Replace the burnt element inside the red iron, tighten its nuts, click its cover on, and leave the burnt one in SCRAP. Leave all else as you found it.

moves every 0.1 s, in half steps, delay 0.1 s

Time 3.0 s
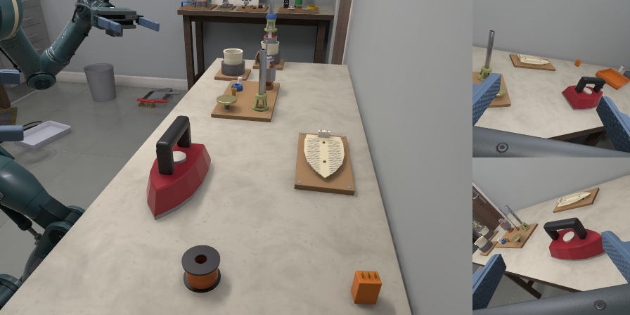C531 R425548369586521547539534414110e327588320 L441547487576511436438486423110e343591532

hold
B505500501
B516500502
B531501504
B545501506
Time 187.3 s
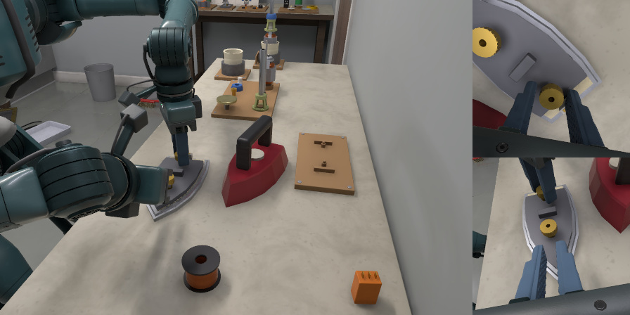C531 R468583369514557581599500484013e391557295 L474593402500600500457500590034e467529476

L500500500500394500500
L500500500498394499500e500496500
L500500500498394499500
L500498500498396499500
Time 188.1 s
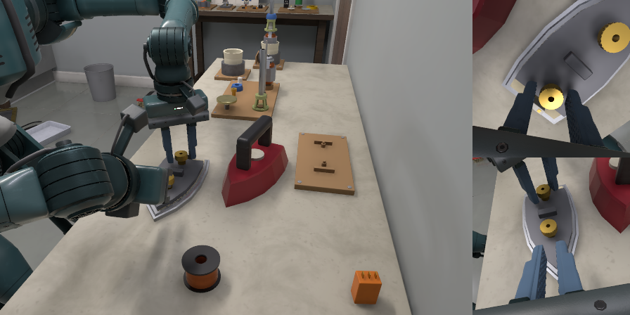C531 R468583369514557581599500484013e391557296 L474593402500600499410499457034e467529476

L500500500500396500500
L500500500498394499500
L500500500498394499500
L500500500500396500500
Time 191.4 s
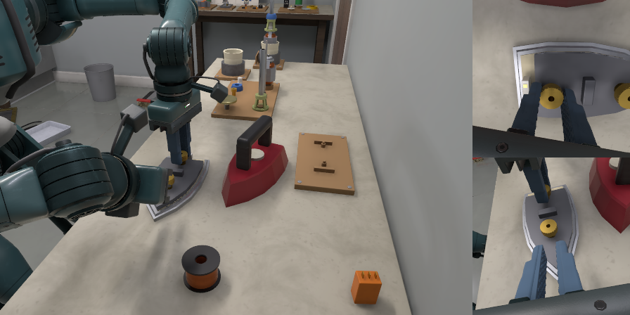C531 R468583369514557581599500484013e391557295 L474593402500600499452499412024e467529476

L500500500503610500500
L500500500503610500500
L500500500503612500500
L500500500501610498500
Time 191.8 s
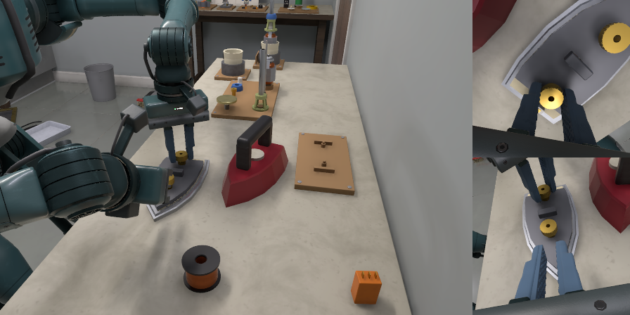C531 R468583369514557581599500484013e391557295 L474593402499600500403499475024e467529476

L500500500500610500500
L500500500500610500500e500494500
L500500500501610498500
L500500500501610498500
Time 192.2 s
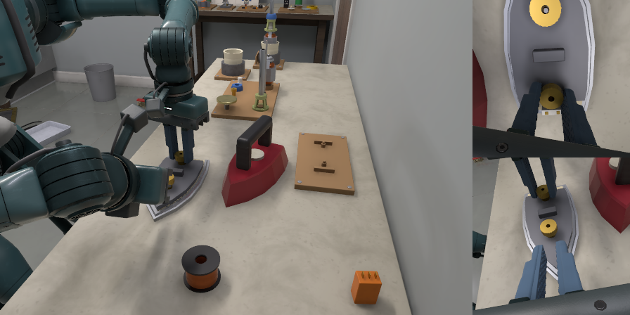C531 R468583369514557581599500484013e391557295 L474593402499600499415500553024e467529476

L500500500503610500500
L500500500503610500500
L500500500503610500500
L500500500502610501500
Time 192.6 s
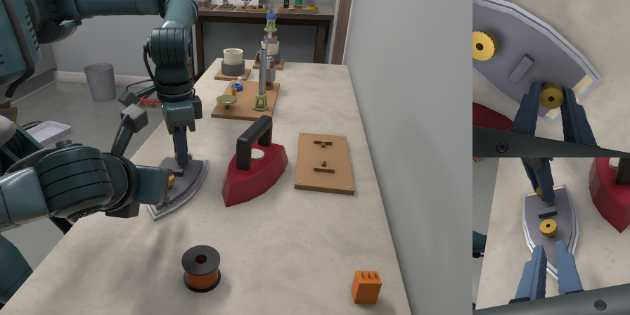C531 R468583369514557581599500484013e391557296 L474593402500600500481500598024e467529476

L500500500503610500500
L500500500503610500500
L500500500503612500500
L500500500503610500500
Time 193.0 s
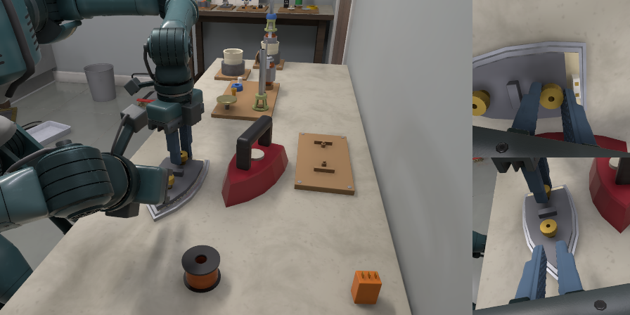C531 R468583369514557581599500484013e391557296 L474593402500600499558501581024e467529476

L500500500503602500500
L500500500501566498500
hold
L500500500501504498500
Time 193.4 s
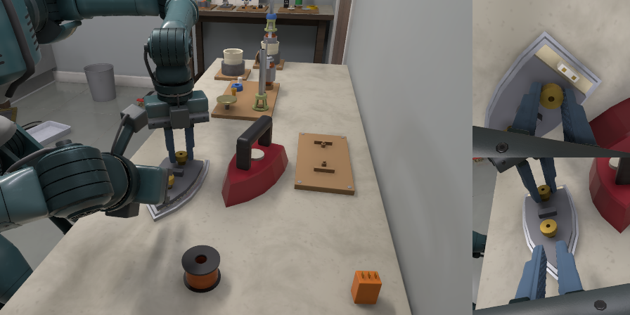C531 R468583369514557581599500484013e391557296 L474593402499600500596501526024e467530476

hold
R500504503 L500500500501500498510
R501518516
R501532528
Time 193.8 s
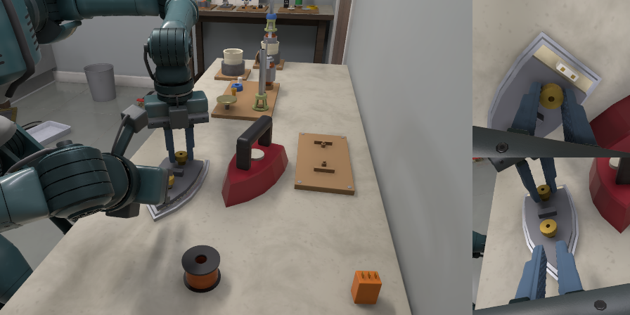C531 R468584370514557581599500484013e391557296 L474593402499600500597501524029e467530476

R501540528
R500540523
R501534511500502500500
R500526503 L500500500500492500500
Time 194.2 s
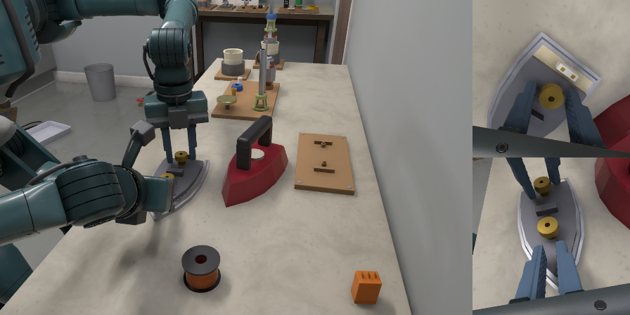C531 R468592375514557581599500484013e392561298 L474593402500600500597500525034e467530476

R500514500 L500500500500456500500
L500500500498418499500
L501500498497400500500
L500500500497396500500
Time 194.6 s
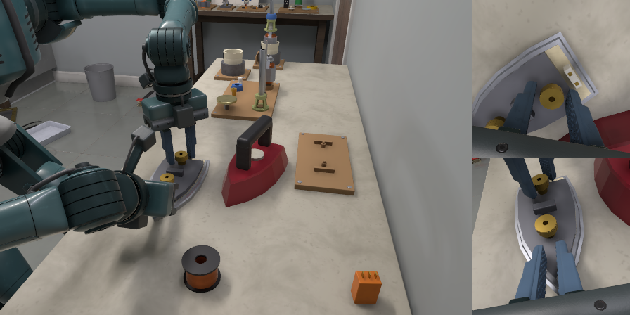C531 R468593375514556581599500483013e392562298 L474593402500600500579500561034e467530476

Re501502498 L502502501499394502500e500494500
L502502501500394500500
L501500498500394500500
L498498499499394502500
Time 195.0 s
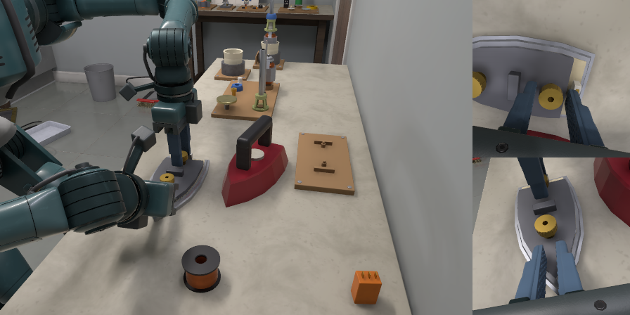C531 R468593375514556582598500483013e392562298 L474593402500600500514500599034e467529476

L500500500497394500500
L502500501498396499500
L501500498500396500500
L501500498499394502500
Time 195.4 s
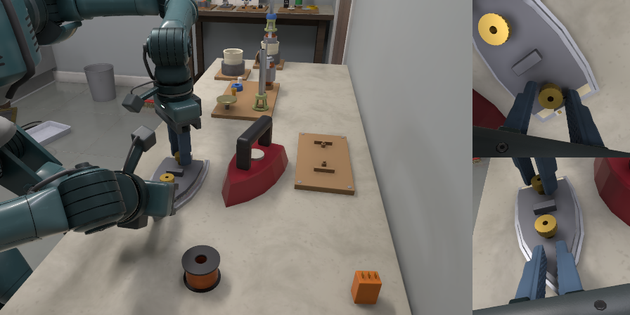C531 R468593375514556581598500483013e392562298 L474593402500600500440500580034e467529476

L500502500497394500500
L500500500498394499500
L501500498500396500500e500492497
L501500498500396500500
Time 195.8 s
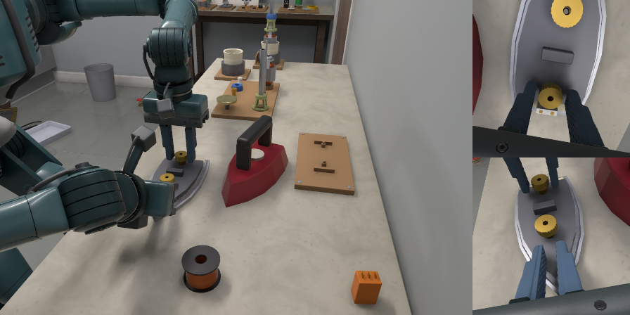C531 R468593375514556581598500483013e392562298 L474593402500600500401500514034e467530476

L500500500498394499500
L500502500498394499500
L502500501499394502500
L500500500499396502500
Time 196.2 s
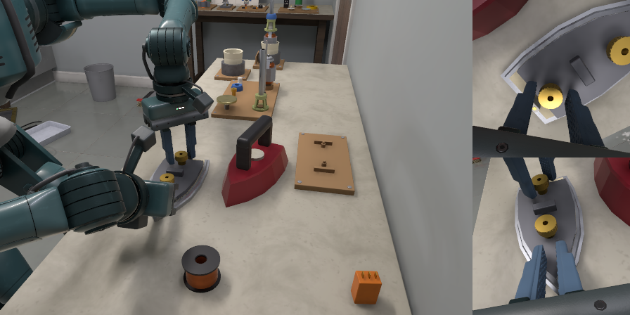C531 R468593375514556581598500483013e392562298 L474593402500600500420500441034e467529476

L500500500500396500500
L501502498498394499500
L503502500498394499500e500496500
L500500500499396502500
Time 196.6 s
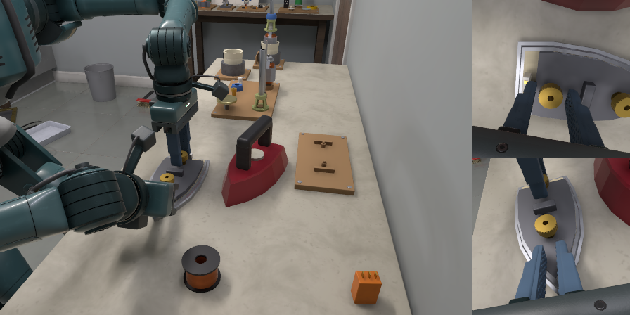C531 R468593375514556581598500483013e392562298 L474593402500600499485499401034e467529476

L500500500499396502500
L500502500500394500500
L502500501500394500500
L500500500500394500500e500494497
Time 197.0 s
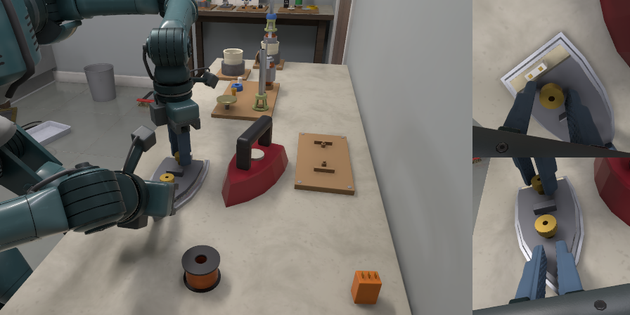C531 R468593375514556581598500483013e392562298 L474593402500600500558500419034e467528476

L501500498498394499500
L501500498498402499500
L500500500499438502500
hold
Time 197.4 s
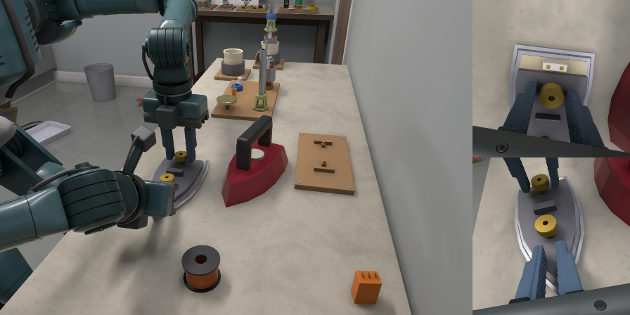C531 R468593375514556581598500483013e392562298 L474593402500600500598500478034e467528476

hold
hold
L501502498500500500466
hold
hold
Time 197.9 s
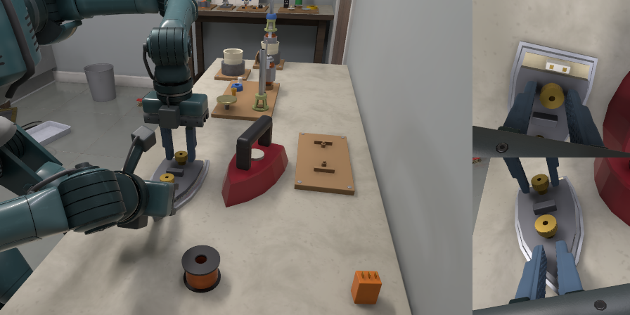C531 R468593375514556581598500483013e392562298 L474593402500600500598500482032e467528476

hold
hold
hold
L500502500500510500500
L500502500500524500500
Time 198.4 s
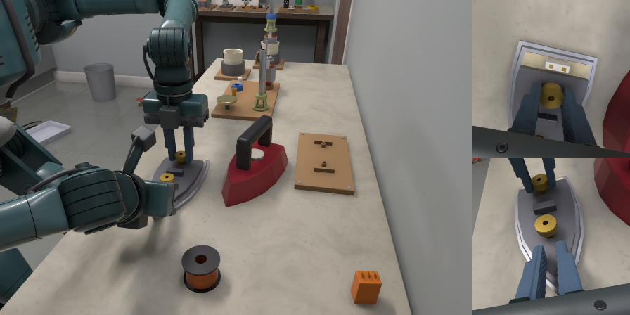C531 R468593375514556581598500483013e392562298 L474593402500600500598500482024e467528476

L500502500500550500500
L500502500501580498500
L500502500501598498500
L500502500503604500500
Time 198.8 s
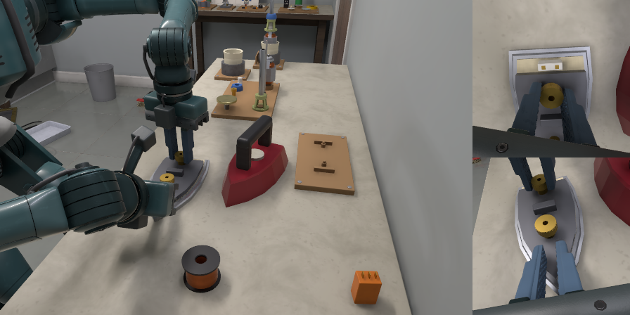C531 R468593375514556581598500483013e392562298 L474593402500600500586500448024e467528476

L500502500502606501500
L500502500502606501500
L500502500502606501500
L500502500503606500500
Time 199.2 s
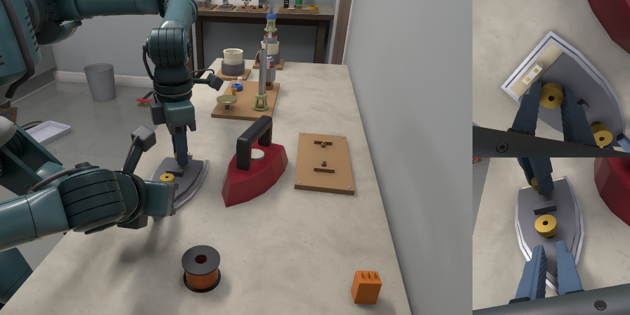C531 R468593375514556581598500483013e392562298 L474593402500600499525500403023e467529476

L501502498503606500500
L501502498503606500500
L501502498500606500500
L501502498500606500500
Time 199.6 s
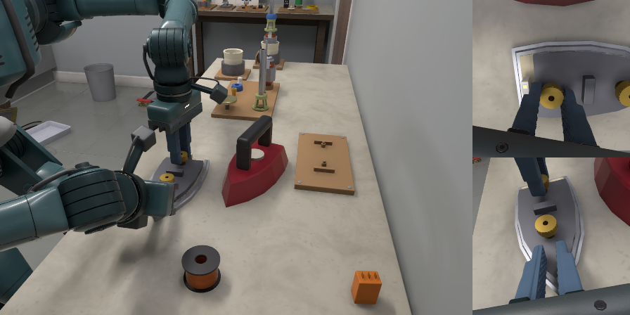C531 R468593376514556581598500483013e392562298 L474593402500600500449500414023e467529476

L501502498500606500500
L501502498503606500500e500496497
L501502498503606500500
L501502498501606498500
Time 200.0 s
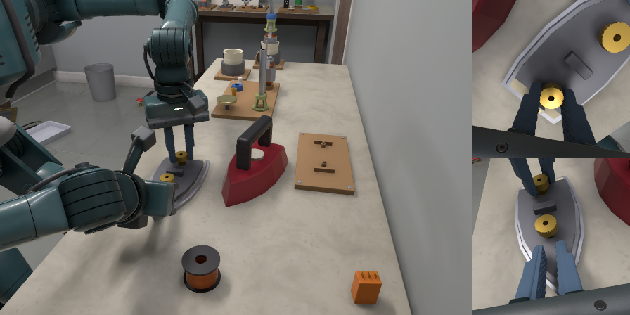C531 R468593376514556581598500483013e392562298 L474593402500600500403499475023e467529476

L500502497500606500500
L500500497500606500500
L498500499500606500500
L498500499503608500500
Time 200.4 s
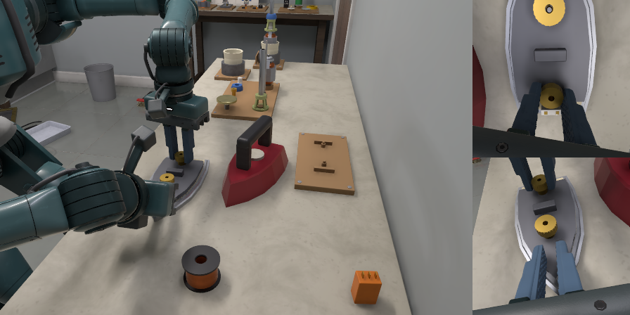C531 R468593376514556581598500483013e392562298 L474593402500600500413500550023e467529476

L498500499503608500500
L498500499502608501500
L498500499502608501500
L498500499502608501500
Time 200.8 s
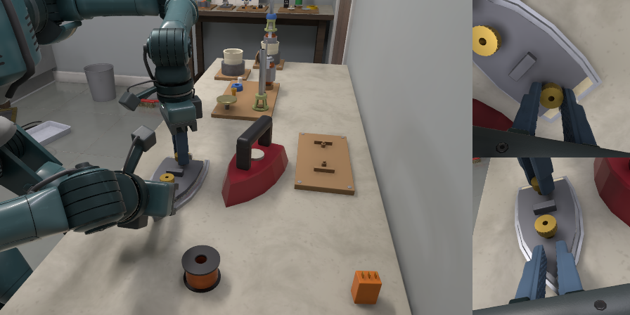C531 R468593375514556581598500483013e392562298 L474593402500600500474500596023e467530476

L498500499502608501500
L498500499503608500500
L500500500503608500500
L500500500503608500500
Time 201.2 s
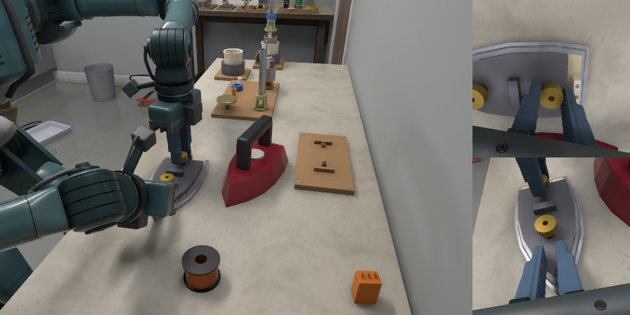C531 R468593375514556581598500483013e392562298 L474593402500600500549500587024e467530476

L500500500500584500500
L500500500500542500500
hold
hold
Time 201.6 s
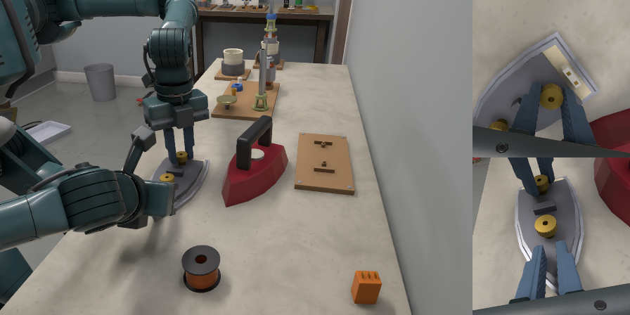C531 R468593375514556581598500483013e392562298 L474593402500600499588500547023e467530476

R496498492 L501500498501504498514
R495482484
R498464483497502500500 L500500500500502500500
R501452486494504501540
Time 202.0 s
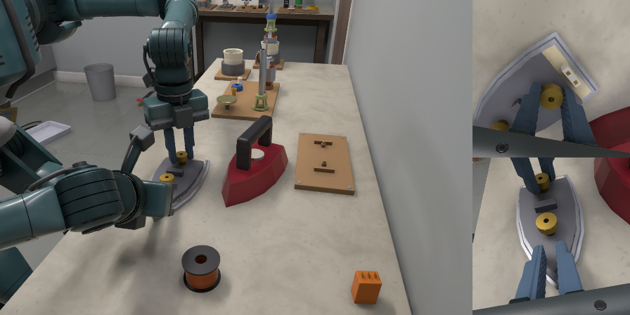C531 R468591374514557581599500483013e391561297 L474593402500600500589500546023e467530476

R510436490490506503540
R520424497488508506540 L500498500
R537422511488512506500 L500486500
R553428523488514506500 L500474500500494500500
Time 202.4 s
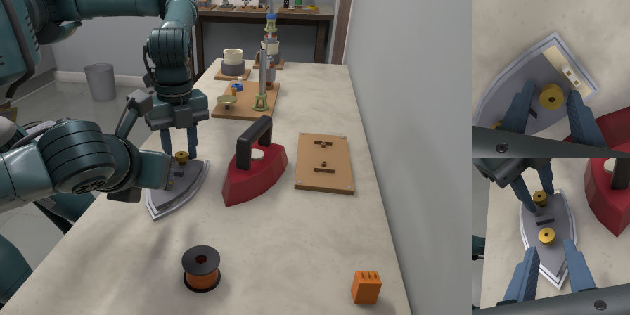C531 R470578372516562576598501478033e394554296 L474593402500600500589500546037e467530476

R566442533486514505500 L500480500500460500500
R574458542485514506500e548484519 L502492501500424500500e500488497
R579474548486514505500 L500500500500408500500e500492497
R582488550486514505500 L500500500500406500500
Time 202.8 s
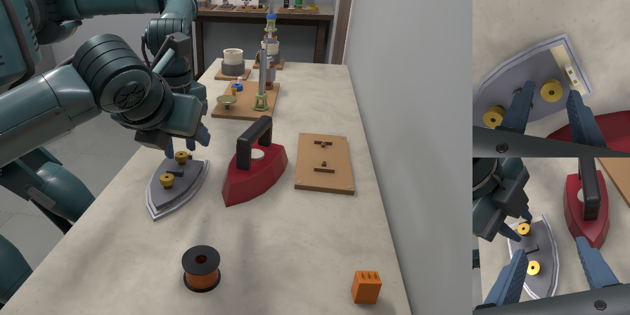C531 R483566378522570568595502468055e410548302 L474589402500600500573500569037e467527476

R581506549486514505500 L500500500497406500500
R573520543488514503500 L500502500497404500500
R556526533490512500500 L500502500500404500500
R539526522493510500500 L500500500500404500500
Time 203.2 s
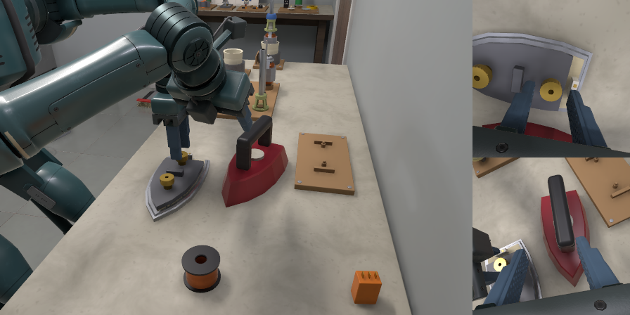C531 R500566388525578558591501458055e426543316 L474589402500600500511500599037e467527476

R521518509 L500500500498404499500e500492497
L500500500497410500500
L499496504493440502500
L503494510488470503500
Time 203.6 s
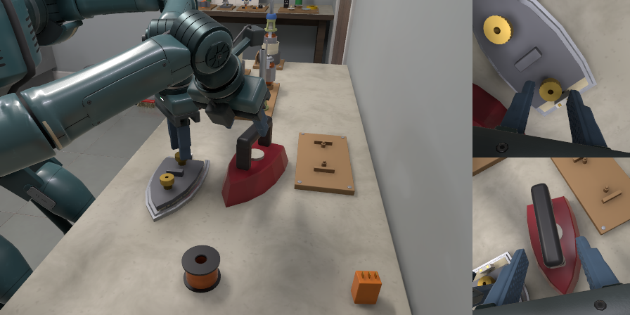C531 R505569391528579554589500454055e429544320 L474590402500600500445500583037e467526476

R499500502 L504494518482480504500
L503494522477480507500
L505492524474478508500
L503494525473476509500
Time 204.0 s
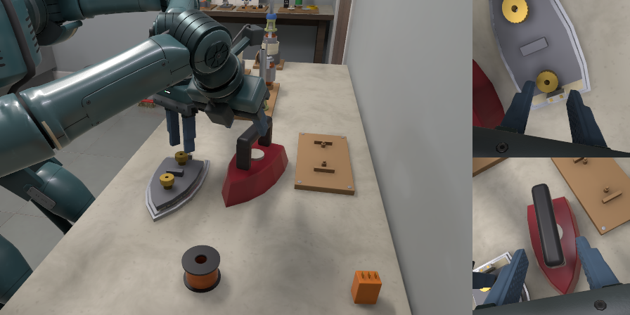C531 R505569391528579554589500454055e429544320 L475588405497599487429507570037e466528486

L503496525473476512500
L503496525473478512500
L505496526472478514500
L505498526473478515500
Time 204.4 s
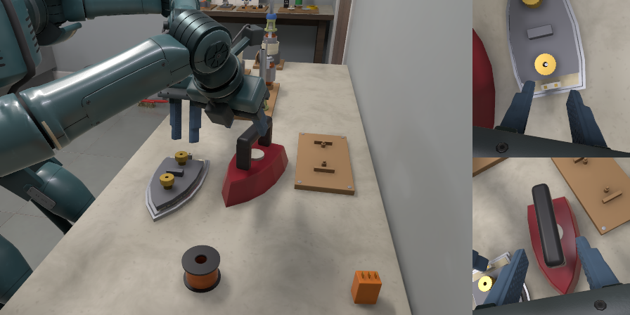C531 R505569391528579554589500454055e429544320 L476587411494594467417514554037e462533502

L505500526475478516500
L503498525474480518500
L505500526474480518500
L505502526475480519500
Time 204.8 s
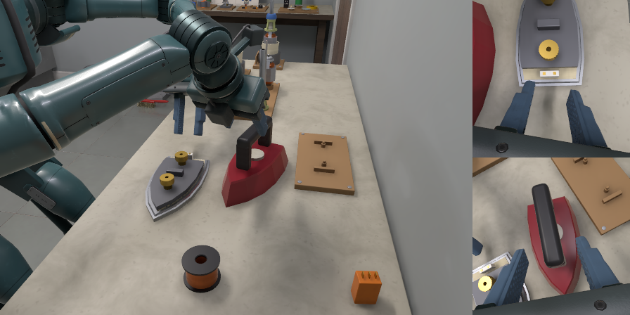C531 R505569391528579554589500454055e429544320 L477586416491585448408513537037e456538516

L503502525476482522500
L502504524477484520500
L503504520481486515500
L502504514486490512500
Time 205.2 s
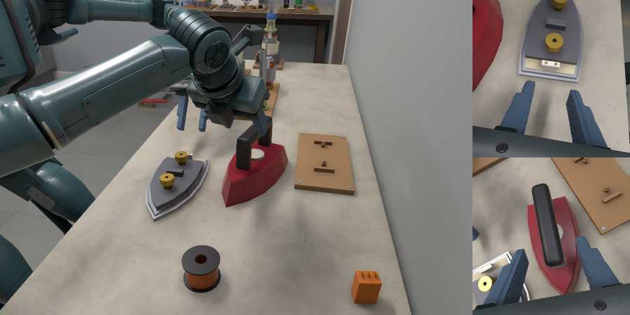C531 R505569391528579554589500454055e429544320 L478587422488572432402504521037e448543525

L502502507492496507500
hold
hold
hold
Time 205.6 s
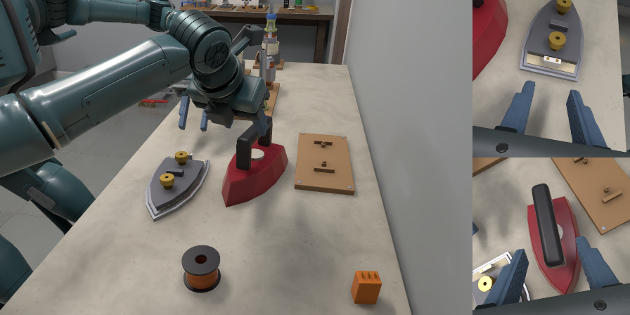C531 R505569391528579554589500454055e429544320 L478587424487567427401500517037e446545528

R504514508
R507530518500498500500
R509538522
R510536523
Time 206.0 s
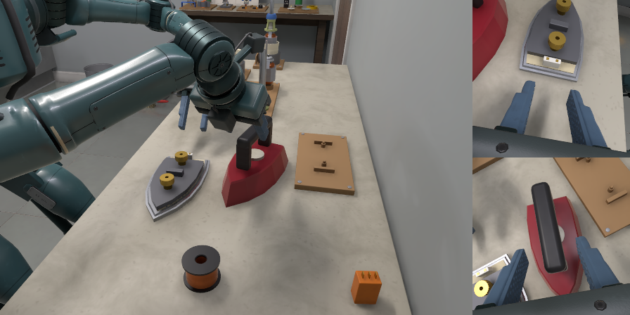C531 R506573394527579554589500455055e430545321 L478587424487567427401500517037e446545528

R510534523
R510532520
R511528519
R509524517
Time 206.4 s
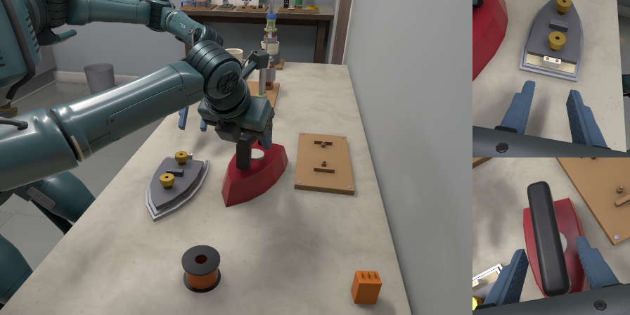C531 R508580398527579554589500455055e432548325 L478587424487567427401500517037e446545528

R504516511
hold
hold
R501498498500500500460
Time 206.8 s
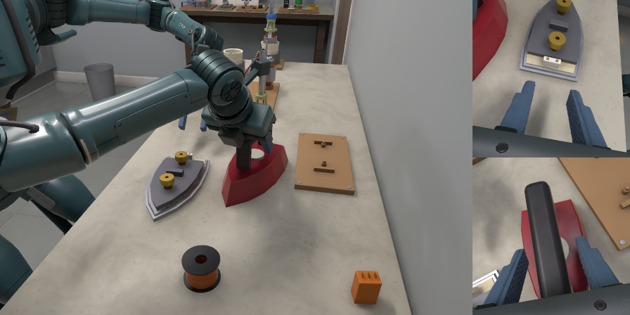C531 R509583400527579554589500455055e432550328 L478587424487567427401500517037e446545528

R500500500500500500460
R500500500500500500460
R500500500499500502460
R500500500500500500466
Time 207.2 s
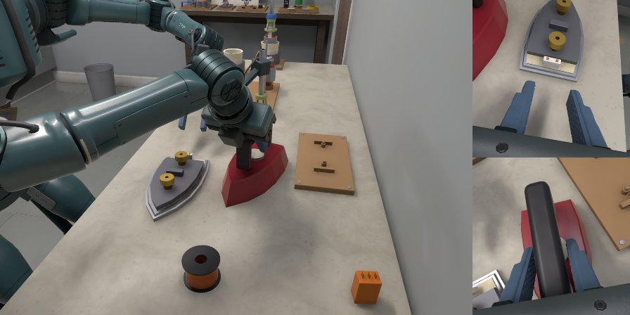C531 R509583400527579554589500455029e432550327 L478587424487567427401500517037e446545528

R500500500500500500500
hold
hold
R497478500500498500500
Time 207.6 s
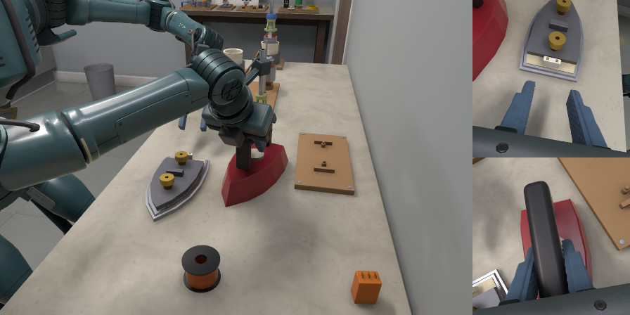C531 R509583400527580554589500455026e433550328 L478587424487567427401500517037e446545528

R491456498500494500500
R471434495500488500500
R443432489500482500500
R417446484500480500500
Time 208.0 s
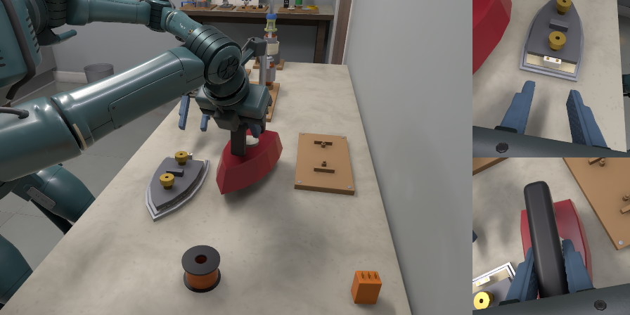C531 R504573399523580555592500461026e432546326 L478587424487567427401500517037e446545528

R400466479500478500500
R393486479500478500500
R397498479503480500500
R415506483502482501500
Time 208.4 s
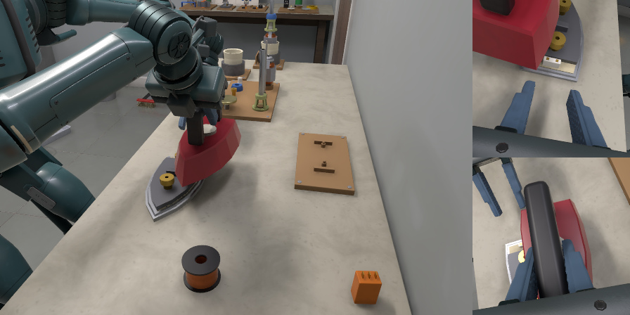C531 R483568395515580558597499475026e424545314 L478587424487567427401500517037e446545528

R439510488502486501500
R466508494
hold
hold
